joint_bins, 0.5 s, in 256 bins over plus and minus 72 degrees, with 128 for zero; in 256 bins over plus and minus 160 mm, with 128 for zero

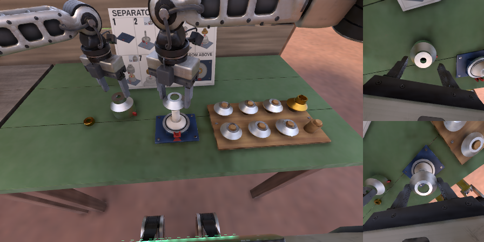R joints 105 14 -99 93 -76 84 -73, 415 2 147, 0 0 -100, -50 -87 0, 68. L joints 95 39 -97 84 -86 87 21, 512 204 104, 0 0 -100, -40 -92 0, 76. Torso joints 378. Base. Head -3 52. Camera 115 -3 424, 62 -3 -78, -4 -100 0

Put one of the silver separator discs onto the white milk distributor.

123 128 124 128 123 123 128 137 128 128 128 128 128 128 128 177 128 128 128 128 128 128
